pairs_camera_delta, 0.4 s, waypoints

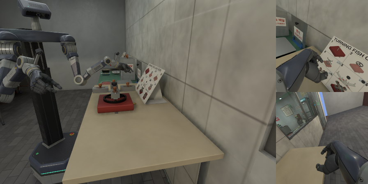R -390 -16 660, 81 53 25, 9 32 -94, 23, tips 15 21 125, 15 74 126, 6 44 74, -10 40 66, -21 39 60. L -67 -197 1316, 76 64 -9, -36 31 -88, 22, tips 15 -21 124, 15 -73 125, 6 -44 74, -9 -41 66, -22 -39 60. Base. Camera 443, 0 -95 -33

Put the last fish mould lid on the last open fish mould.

done
